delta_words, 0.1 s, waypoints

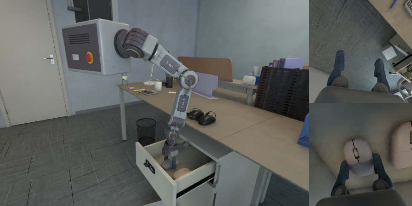R 84 562 695, 0 100 0, 51 1 -86, 55. L -329 148 1295, 0 100 0, 81 0 -59, 72. Base. Camera 1073, 0 31 95, 100 0 0

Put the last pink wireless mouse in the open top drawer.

R down 2 tipaway 0 open 16 L right 0 B500500500
